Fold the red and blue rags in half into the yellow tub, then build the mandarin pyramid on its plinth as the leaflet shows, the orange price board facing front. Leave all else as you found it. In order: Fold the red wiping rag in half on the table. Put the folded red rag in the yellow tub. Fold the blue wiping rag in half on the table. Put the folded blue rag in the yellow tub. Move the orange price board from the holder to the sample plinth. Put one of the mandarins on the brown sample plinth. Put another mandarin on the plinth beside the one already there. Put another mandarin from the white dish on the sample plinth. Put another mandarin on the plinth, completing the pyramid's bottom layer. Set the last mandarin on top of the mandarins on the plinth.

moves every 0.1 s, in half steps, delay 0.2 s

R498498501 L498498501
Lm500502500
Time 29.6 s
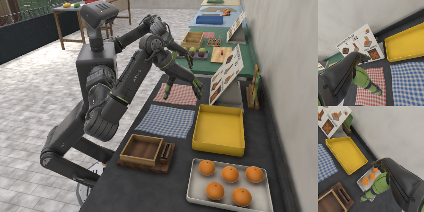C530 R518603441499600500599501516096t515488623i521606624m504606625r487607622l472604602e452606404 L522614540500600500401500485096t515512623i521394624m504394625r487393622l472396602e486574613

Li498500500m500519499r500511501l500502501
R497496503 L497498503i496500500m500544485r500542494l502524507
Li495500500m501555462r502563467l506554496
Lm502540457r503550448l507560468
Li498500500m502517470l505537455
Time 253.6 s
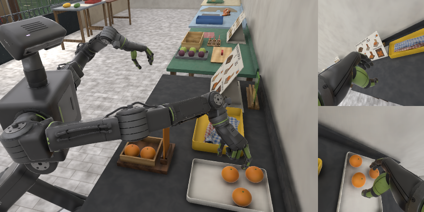C530 R561652410494600493576500436077t515501624i523593625m507593626r490540566l479539560e479596388 L479606532530595507408531478042t515482625i521425625m504425625r488425621l472422609e393603571

Rt500502500i500498500m500498500
R499514498t500505500l500500499
R499538498t500501500i500499500m500499500l500501500
R500554497t500501500i500499500m500499500
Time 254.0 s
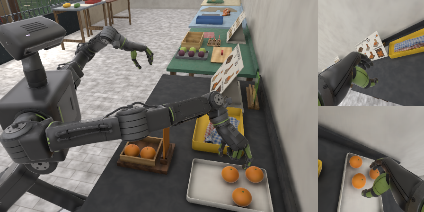C530 R562652410494600493576500435077t515501624i523592625m507593626r490540566l479539560e479596389 L479605532530595507408531478042t515482625i521425625m504425625r488425621l472422609e393603571

R500560497t500502500i500498500m500498500
R499554498t500505500i500495500m500495500
R499544498t500505500l500499500
R499526498t500505500i500495500m500495500
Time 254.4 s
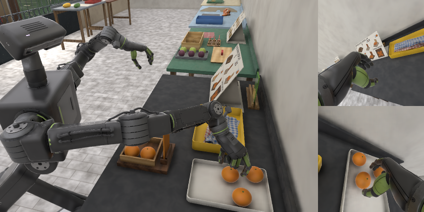C530 R562663410494600493576500435072t515504624i523590625m507591626r490540566l479540560e479602389 L479605532530595507408531478042t515482625i521425625m504425625r488425621l472422609e393603571

Rt500505500i500495500m500495500
R499500498t500499500i500495500m500495500
Rt500498500i500495500m500495500
Ri500501500m500495500
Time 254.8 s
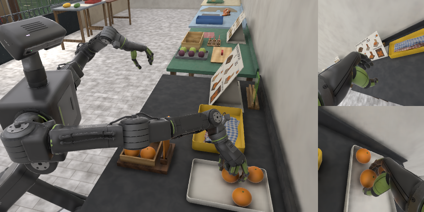C530 R562669410495600493576500435060t515509624i523584625m507584626r490540566l479539560e479606390 L479605532530595507408531478042t515482625i521425625m504425625r488425621l472422609e393603571

Rt500506500i500499500m500498499
R496498498t501516499i500495500m500496499r500500498l500501498
Rt501524497i500490499m499492498r500500497l501500497
Rt501522497i499489499m499490498r500500497l501500497
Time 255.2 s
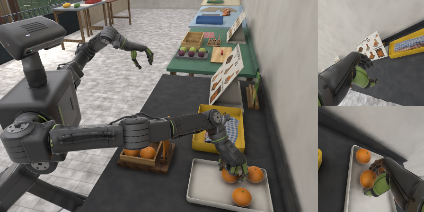C530 R562669410495600493576499435059t515507624i523582625m507580626r490540566l479539560e479606391 L479605532530595507408531478042t515482625i521425625m504425625r488425621l472422609e393603571

Rt501523497i499487498m500487497r500500497l501501497
Rm500486497r500500497l501500497
R497484497r500500497l500500498
R497466497m500488498r500500497l500500498
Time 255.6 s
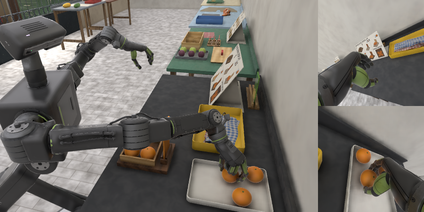C530 R562669410495600493576500435053t515512624i524580625m506580625r490540562l479540556e479606390 L479605532530595507408531478042t515482625i521425625m504425625r488425621l472422609e393603571

R497444497
R496428498t501523496i499489499r500501498l500501498
R480426498501498502500
R453434497501494502500
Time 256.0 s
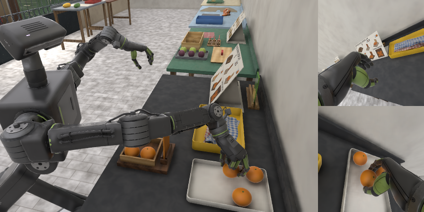C530 R562661410495600493576499435052t515512624i524579625m507579626r490540559l479540553e479602389 L479605532530595507408531478042t515482625i521425625m504425625r488425621l472422609e393603571

R429450495500492503500r499501499l500501499
R411472495501488504500
R401488498502486506500e478456422
R395492498502486506500r500501499l500501499
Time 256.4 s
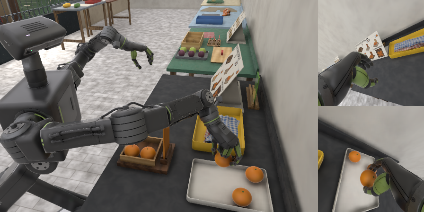C530 R551649409494600493579500439052t515512624i524580625m507579626r490541557l478541552e478590377 L479605532530595507408531478042t515482625i521425625m504425625r488425621l472422609e393603571

R392494497501486504500
R393494499503486503500
R395494498502486506500
R395494498502486506500
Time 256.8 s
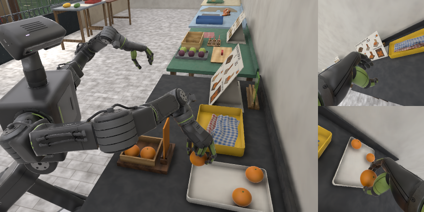C530 R528647409493599493586503448052t515512624i524580625m507579626r490542556l478542551e473582361 L479605532530595507408531478042t515482625i521425625m504425625r488425621l472422609e392602571

R392494497502486506500
R393494499502486506500
R395492500501486504500e478482476
R396494505501486504500e482480484
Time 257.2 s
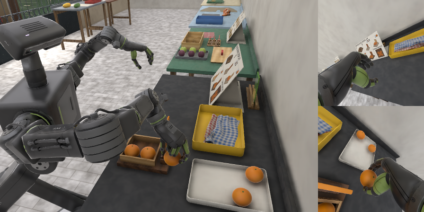C530 R505646409491599494591506458052t515512624i524580625m507579626r490542556l478542551e467578350 L479605532530595507408531478042t515482625i521425625m504425625r488425621l472422609e392602571

R402498522501484507500e495484507
R419502550501482507500
R441508576502482506500
R462512593502482506500
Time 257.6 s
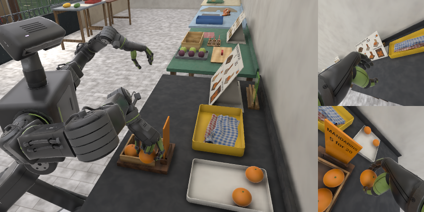C530 R484645412489599493595509469052t515512624i524579625m507579626r490542556l478542551e464574347 L478605532530595507408531478042t515482625i521425625m504425625r488425621l472422609e393603571

R475512600502482506500
R481512600502484506500
R481510598503484503500
R482510592503486503500e511504589
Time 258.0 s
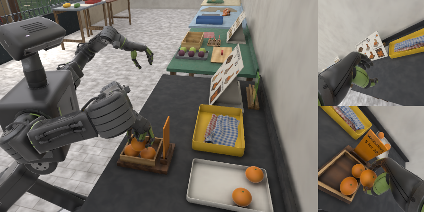C530 R476647433486599493598513482052t515512624i524580625m507579626r490542556l478542551e471574365 L479605532530595507408531478042t515482625i521425625m504425625r488425621l472422609e393603571

R483508578503488503500
R489506553501490502500
R493502529503494500500
R496500514503498500500
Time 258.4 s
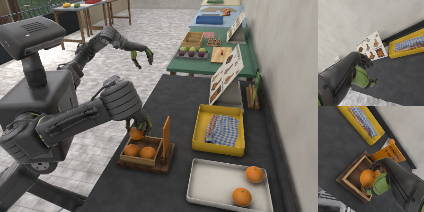C530 R472650452484598492599515492052t515512624i524580625m507579626r490542556l478542551e473575385 L478605532530595507408531478042t515482625i521425625m504425625r488425621l472422609e393603571

R497498505
R498498501
hold
hold
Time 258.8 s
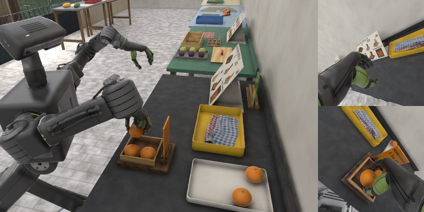C530 R471650455484598492599516494052t515512624i524580625m507579626r490542556l478542551e474576389 L479605532530595507408531478042t515482625i521425625m504425625r488425621l472422609e393603571

hold
R502518499
R502538499500498500500
R502544499
R502542499t502517498i499491499m500491498r500501500
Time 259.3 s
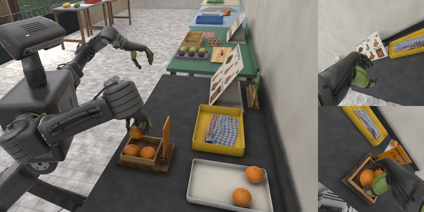C530 R472653455484598492599516494052t515512624i524580625m507579626r490542556l478542551e474577389 L478605532530595507408531478042t515482625i521425625m504425625r488425621l472422609e393603571

R500536500t501506500i499497500m500497500
R499530498t500499500i500501500m500501500r500499500
R497516497t499497500i500503500m500503500r500499500
R497504497t499496500i500505500m500505500
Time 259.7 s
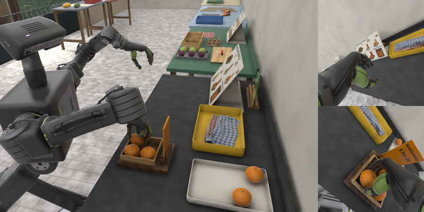C530 R472662456484598492599516495054t516511624i524580625m507580626r490543556l478542551e476582391 L479605532530595507408531478042t515482625i521425625m504425625r488425621l472422609e393603571

Rt500494500i500507500m500507500r500499504l500498503
Rt500495500i500505500l500499504
Rr500499507l501498505
R499494498t500499500m500501499l500500503
